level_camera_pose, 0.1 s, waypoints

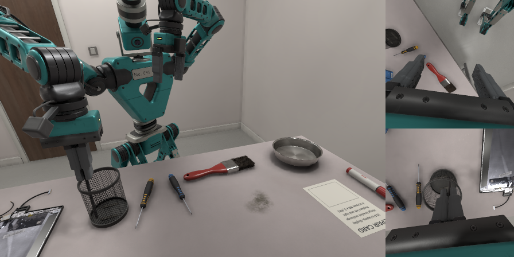R -240 231 331, -4 100 -5, -95 -5 -29, 5. L -82 99 626, -16 99 -3, 53 11 84, 93. Camera 369, -3 41 91, 100 7 0
R440558333496600495405495471005 L479525407484599497553511584093

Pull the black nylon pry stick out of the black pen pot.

R439558331497600495404495471000 L477529401478597494546516587091
